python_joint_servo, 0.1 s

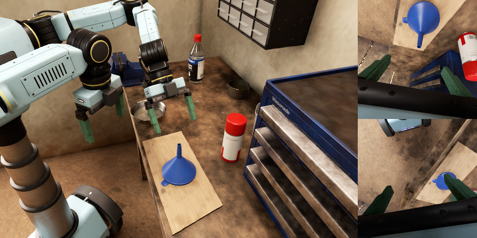R joints 100 5 -86 84 -81 96 -100, 418 51 251, 0 0 -100, 0 100 0, 110. L joints 106 51 -109 105 -98 48 -152, 547 196 202, 50 -30 -81, 52 86 0, 110. Torso joints 347. Camera 827 -326 676, -36 70 -61, 89 46 1
right.servo_j([1.744, 0.079, -1.497, 1.459, -1.407, 1.675, -1.746])
right.gripper.move(0.110)
left.servo_j([1.842, 0.889, -1.908, 1.834, -1.717, 0.840, -2.654])
left.gripper.move(0.110)
torso.move(0.347)

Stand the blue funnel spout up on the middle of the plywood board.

left.servo_j([1.849, 0.892, -1.903, 1.837, -1.705, 0.850, -2.660])
